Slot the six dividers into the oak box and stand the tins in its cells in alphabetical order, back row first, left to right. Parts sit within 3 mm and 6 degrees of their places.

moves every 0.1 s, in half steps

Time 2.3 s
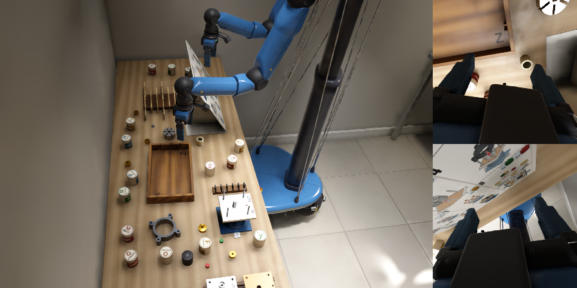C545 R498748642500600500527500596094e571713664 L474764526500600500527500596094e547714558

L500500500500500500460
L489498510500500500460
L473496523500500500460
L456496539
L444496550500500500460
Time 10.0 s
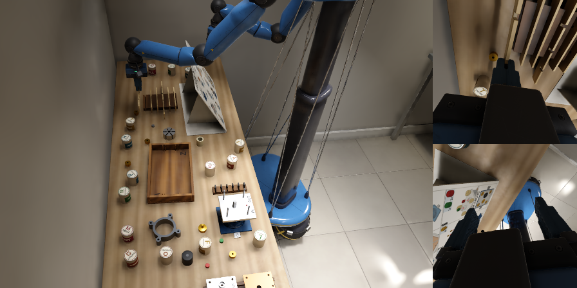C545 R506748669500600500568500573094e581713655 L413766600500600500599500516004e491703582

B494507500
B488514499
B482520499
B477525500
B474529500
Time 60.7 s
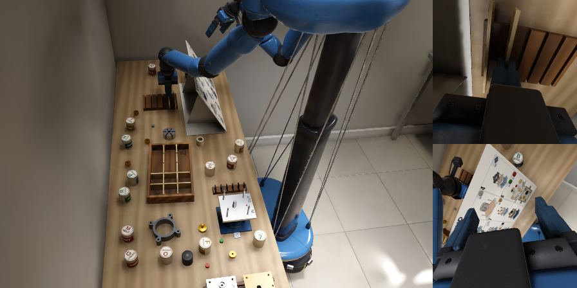C545 R502709640454587520564517575094e581715607 L447782615499600501401499484004e498701557

L503410495498502499500
L508414472498512499500
L516428446498522499500
L524446421499532497500
L529462407499538497500
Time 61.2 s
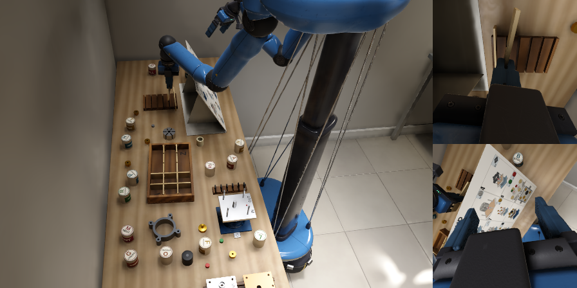C545 R502709640454587520564517575094e581715607 L451762601500600501400500504004e506710546

L528480400498540499500
L522492395498542499500
L513502394498544499500
L508510394500544500500
L500522396500542500500
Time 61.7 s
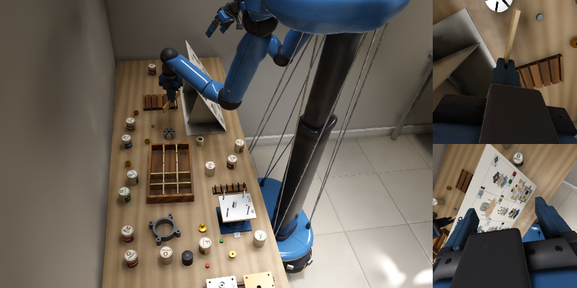C545 R502709640454587520564517575094e581715607 L455762572500600502410499543004e519718528

L493534399497540501500
L491542402497540501500
L496544402499540502500
L503538402499540502500
L510530399498540499500
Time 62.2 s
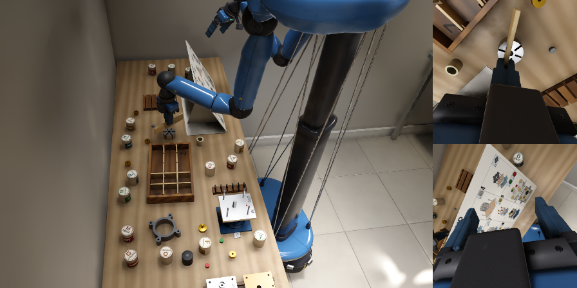C545 R502709640454587520564517575094e581715607 L455773545500600501433500574004e529720518

L512518396498542499500
L513510394499544502500
L513506394499544502500
L511502393497542501500
L512502396497542501500
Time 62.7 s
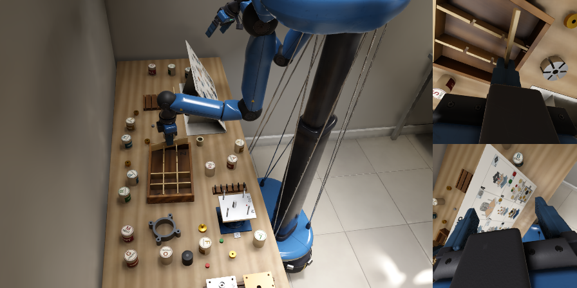C545 R502709640454587520564517575094e581715607 L458775516500600501468499595004e538720516

L512502403498540499500
L507502422498532499500
L504502446497522501500
L502500471497512501500
hold
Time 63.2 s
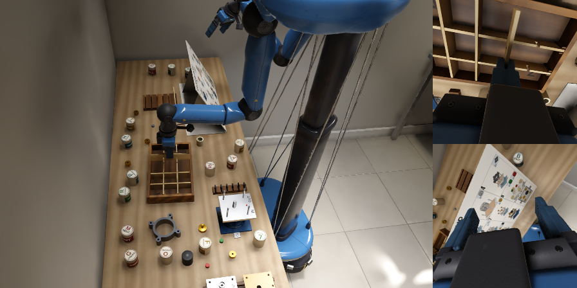C545 R502709640454587520564517575094e581715607 L460775500500600500490500600004e538720517

hold
hold
L499508502500498496500
L499514502501498491500
L499514502501500491500
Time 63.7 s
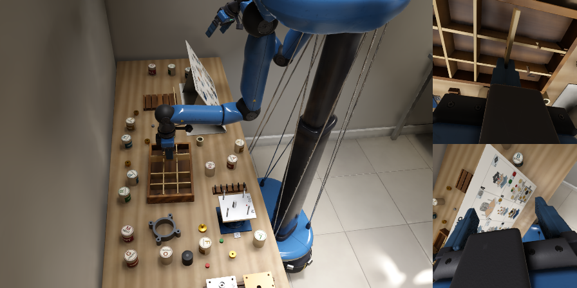C545 R502709640454587520564517575094e581715607 L460777501504600500490500599004e536720516

L500512500502500494500
L500510500500500496500
L500510500
L497510501
L496508500
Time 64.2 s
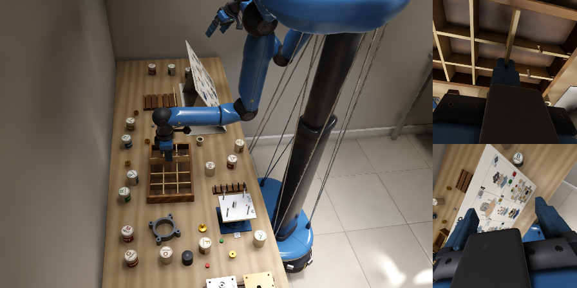C545 R502709640454587520564517575094e581715607 L459781501507600501490500599004e534720516

L497510501
L498510499501500503500
L501512498500500507500
L503514499498500511500
L502518501499500509500
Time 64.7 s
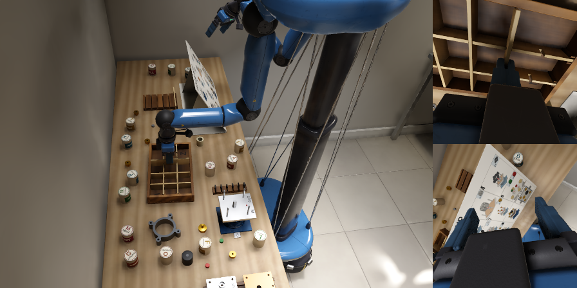C545 R502709640454587520564517575094e581715607 L460784501502600500490500599004e536720516

L502520501
L503524499501500503500
L502524501
L500514500
hold
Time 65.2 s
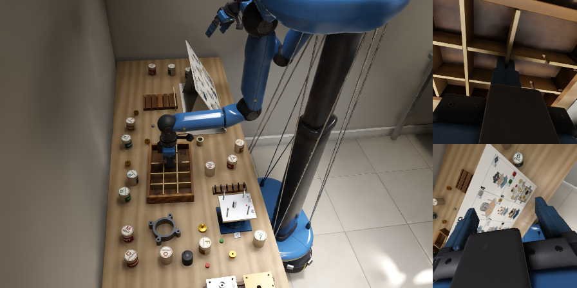C545 R502709640454587520564517575094e581715607 L460789501500600500490500599004e537720516

hold
hold
L500500500500500500518
hold
hold
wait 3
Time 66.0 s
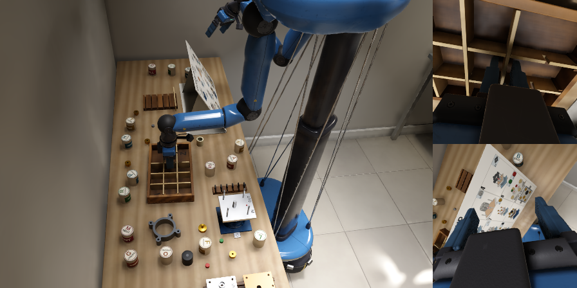C545 R502709640454587520564517575094e581715607 L460789501500600500490500599022e537720516

L500488500
L500466500
L502446511
L507434530
L510440551
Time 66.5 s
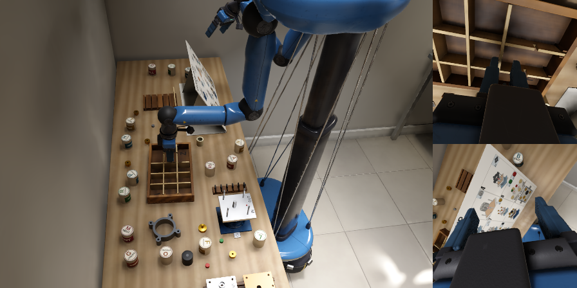C545 R502709640454587520564517575094e581715607 L460778504500600500490500599022e539720517

L513460570
L511480571
L508494558
L505498537
hold
